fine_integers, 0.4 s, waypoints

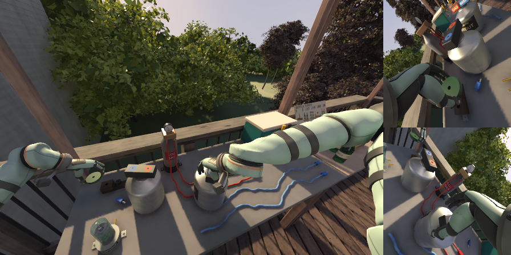R 378 -143 272, 0 0 -100, 93 36 0, 63, tips 12 1 104, 20 77 105, 5 77 106. L 535 303 198, 0 0 -100, -53 85 0, 45, tips 13 -10 105, 20 -68 106, 5 -67 105. Base. Camera 111 -21 667, 83 -19 -53, -21 -98 1
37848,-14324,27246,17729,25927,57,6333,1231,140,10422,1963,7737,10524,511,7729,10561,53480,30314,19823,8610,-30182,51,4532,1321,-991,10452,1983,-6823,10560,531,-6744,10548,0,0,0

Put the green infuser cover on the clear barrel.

37943,-14220,27233,17730,25920,43,6327,1228,165,10423,1957,7719,10525,506,7725,10565,53561,30409,19754,8606,-30172,54,3058,1299,-2101,10344,1906,-6261,10524,534,-6035,10427,-305,-517,305
